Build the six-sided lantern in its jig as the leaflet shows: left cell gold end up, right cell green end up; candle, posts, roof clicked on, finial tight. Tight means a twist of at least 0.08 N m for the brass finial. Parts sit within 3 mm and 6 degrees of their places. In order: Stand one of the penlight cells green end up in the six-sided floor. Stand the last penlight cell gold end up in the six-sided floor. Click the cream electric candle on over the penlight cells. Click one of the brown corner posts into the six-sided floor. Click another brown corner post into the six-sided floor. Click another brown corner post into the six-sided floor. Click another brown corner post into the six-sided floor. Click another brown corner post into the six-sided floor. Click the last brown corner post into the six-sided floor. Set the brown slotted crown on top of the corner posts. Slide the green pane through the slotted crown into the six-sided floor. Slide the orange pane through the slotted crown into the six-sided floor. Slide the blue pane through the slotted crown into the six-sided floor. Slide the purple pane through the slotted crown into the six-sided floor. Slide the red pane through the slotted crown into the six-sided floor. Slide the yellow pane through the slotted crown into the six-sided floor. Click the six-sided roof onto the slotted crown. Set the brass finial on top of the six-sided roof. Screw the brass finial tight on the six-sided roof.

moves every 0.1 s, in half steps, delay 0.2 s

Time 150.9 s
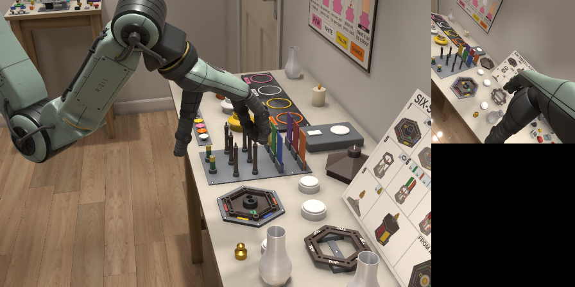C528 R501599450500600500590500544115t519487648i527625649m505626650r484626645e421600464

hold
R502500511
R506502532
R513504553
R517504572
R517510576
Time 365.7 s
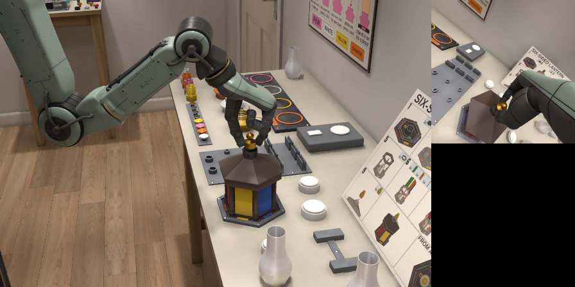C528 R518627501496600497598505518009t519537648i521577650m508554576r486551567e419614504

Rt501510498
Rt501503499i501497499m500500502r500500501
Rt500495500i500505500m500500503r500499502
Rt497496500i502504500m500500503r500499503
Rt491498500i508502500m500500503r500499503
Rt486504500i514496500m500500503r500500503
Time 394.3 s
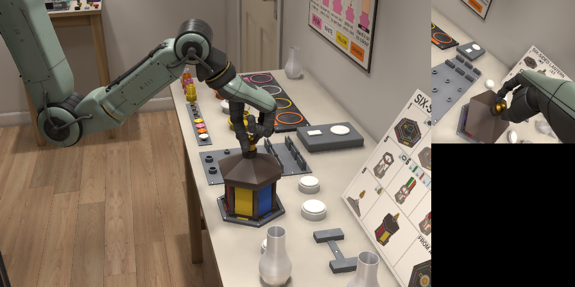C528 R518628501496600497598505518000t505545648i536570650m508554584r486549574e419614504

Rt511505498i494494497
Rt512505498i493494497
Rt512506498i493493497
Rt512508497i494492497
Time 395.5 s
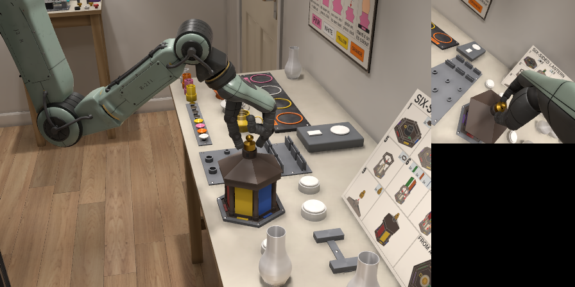C528 R518628501496600497598505518015t519533649i521581650m508554584r486549574e419614504

Rt490509499i509492499
Rt498510499i501491499
Rt506510499i496490498
Rt509510499i494490498
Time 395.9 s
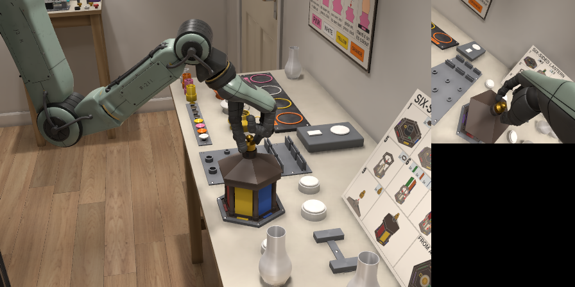C528 R518628501496600497598505518005t502539649i538574650m508554584r486549574e419614504

Rt509505500i495493498
Ri495494498
Rt510504499i495494497
Rt510505498i494494497
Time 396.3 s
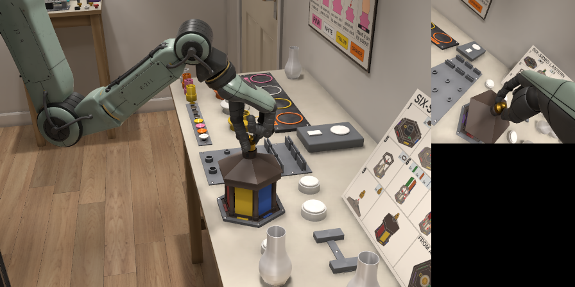C528 R518628501496600497598505518000t505545648i535570650m508554584r486549574e419614504

Rt512505498i494494497
Rt512506498i494494497
Rt512507498i494493497
Rt510509497i494492497
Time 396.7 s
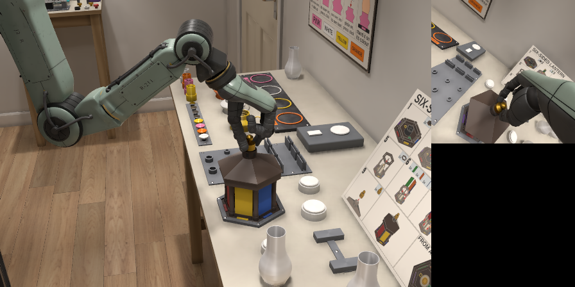C528 R518628501496600497598505518004t509541648i530574650m508554584r486549574e419614504

Rt509510497
Rt503499500i497502500
Rt502496500i500505500
Rt500495500i501505500
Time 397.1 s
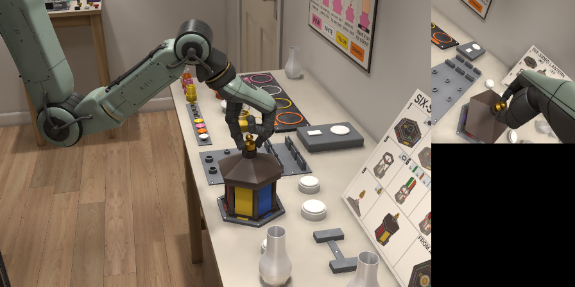C528 R518628500496600497598505518008t518537649i521576650m508554584r486549574e419614504

Rt495498500i506502500
Rt488502499i511498500
Rt484507500i515494500
Rt487508500i512492500
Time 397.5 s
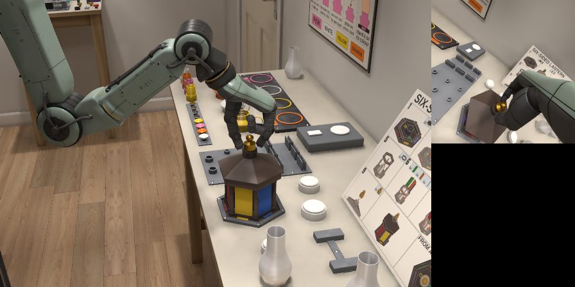C528 R518628501496600497598505518015t518533649i523581650m508554584r486549574e419614504

Rt495509500i505492500
Rt504510499i498490498
Rt508511499i494489498
Rt509506500i494492498
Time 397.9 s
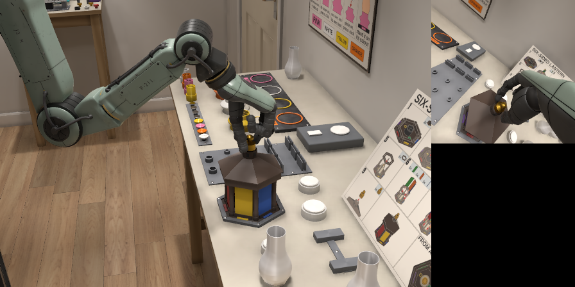C528 R518628501496600497598505518003t502541649i538573650m508554584r486549574e419614504

Ri495494498
Rt509505499i495494497
Rt510505498i495494497
Rt512505498i494494497
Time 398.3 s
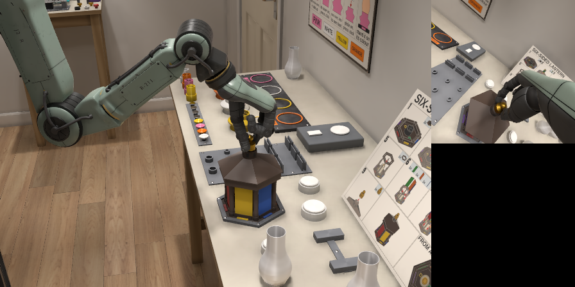C528 R518628501496600497598505518000t505544649i534571650m508554584r486549574e419614504

Rt512505498i493494497
Rt513506498i493493497
Rt513507498i494493497
Rt513508498i496492498
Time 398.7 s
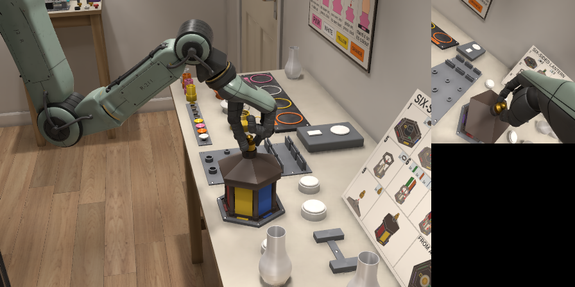C528 R518628501496600497598505518003t508541648i529574650m508554584r486549574e419614504

Rt509508498i498492498
Rt507503499i499497499
Rt506496500i499504500
Rt506494500i499506500
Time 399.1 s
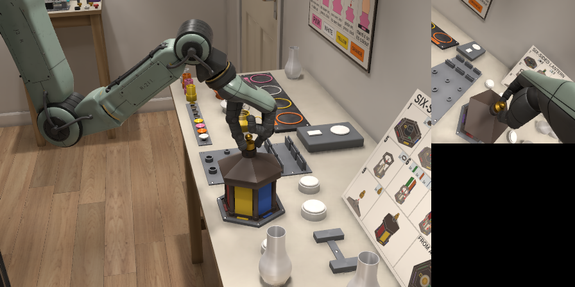C528 R518628500496600497598505518006t514539648i522575650m508554584r486549574e419614504

Ri499506500
hold
hold
hold
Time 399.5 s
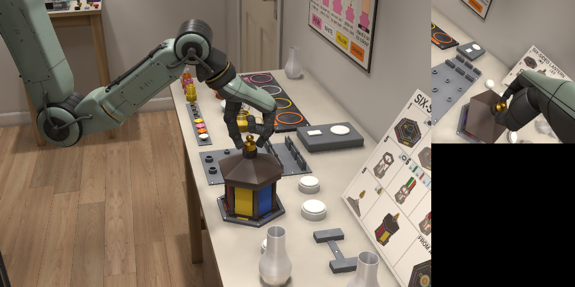C528 R518628501496600497598505518014t519534648i521580650m508554584r486549574e419614504

R500502500
Rt500499501i500499501m500500503r500499503
R500500500r500499505
Ri499499500
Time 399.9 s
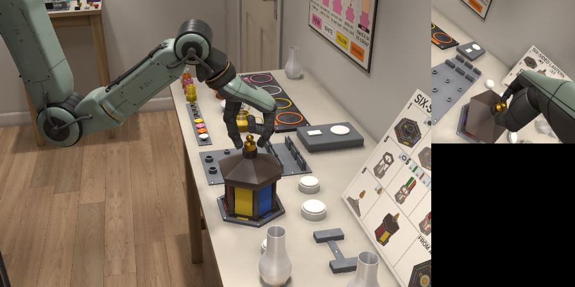C528 R518628501496600497598505518016t520533648i521582650m508554584r486549574e419614504

Rt500502500i500498499m499499503
Rt500505500i500495500
hold
Rt500504500i500496500
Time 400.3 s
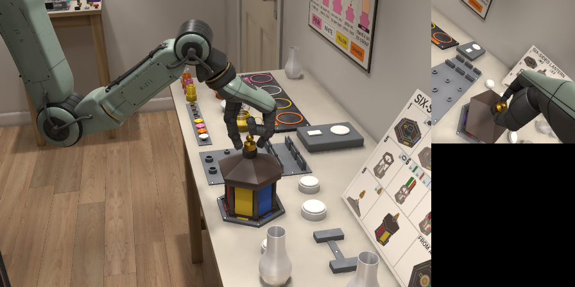C528 R518628501496600497598505518016t519532649i520580650m508554587r486548579e419614504

Rt500501500
Rt501505498i501494498m500500499r500500499
Rt501509497i502490497m500500496r500500497
Rt501511497i502488497r500500496
Rm500500496
Rm500500496r500500497
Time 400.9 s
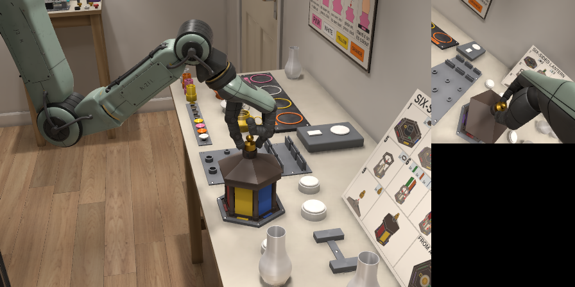C528 R518628501496600497598505518009t520536648i521576650m508553588r486548578e419614504

Rr500500497
Rm500500496r500500497
Rm500500496r500501497
Rr500501497
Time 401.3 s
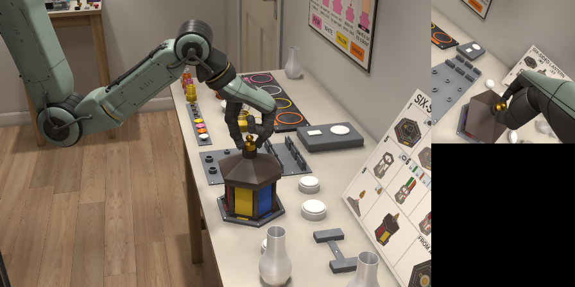C528 R518628501496600497598505518009t520536648i521576650m508553582r487548574e419614504

Rm500500497r500501497
Rm500501497r500501497
hold
hold
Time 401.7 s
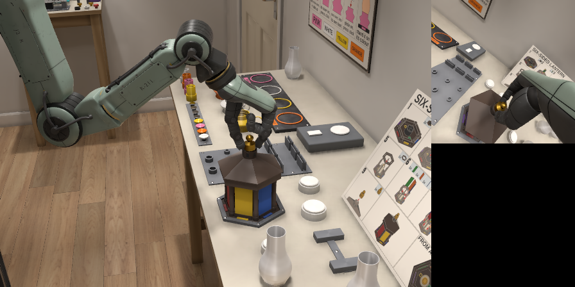C528 R518628501496600497598505518009t520536648i521576650m508553578r486549570e419614504

Rr500502499
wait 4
Rt501508498i501492498m500500501r500500501
Rt500497500i500503500m500500502r500499502
Rt499495500i501505500m500500503r500499503
Rt493497500i506503500m500500504r500499503
